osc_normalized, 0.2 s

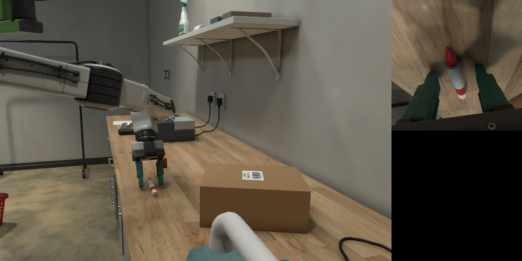R 493 529 20, 36 -35 -86, 70 71 0, 49. Camera 1070 -243 361, -47 86 -19, 88 48 0

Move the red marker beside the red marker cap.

[-0.001, 0.001, 0.000, 0.000, 0.000, 0.000, 0.79]
